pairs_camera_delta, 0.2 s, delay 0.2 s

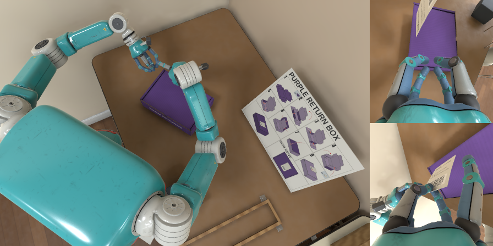R -31 -197 897, -18 -24 95, -46 88 13, 0, tips 0 -4 122, 76 0 122, 0 5 122, -83 0 119. L -137 -238 979, 54 68 50, 10 53 -84, 18, tips 0 16 123, 15 0 123, 0 -15 123, -15 0 123. Base. Camera 1018, -1 -33 -94

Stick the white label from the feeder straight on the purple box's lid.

R: position x=+0 y=+1 z=-1 rotation rx=+0.0 ry=+0.1 rz=+0.5 thumb thumb_x=+0 thumb_y=+10 thumb_z=-6 index index_x=+1 index_y=+0 index_z=-1 middle middle_x=+0 middle_y=-15 middle_z=-9 ring ring_x=-2 ring_y=+0 ring_z=-1 | L: position x=+0 y=+1 z=-1 rotation rx=+0.1 ry=+0.0 rz=+0.0 thumb thumb_x=+0 thumb_y=+0 thumb_z=+0 index index_x=+0 index_y=+0 index_z=+0 middle middle_x=+0 middle_y=+0 middle_z=+0 ring ring_x=+0 ring_y=+0 ring_z=+0 | base forward=+3 left=+2 turn_left=-2.1
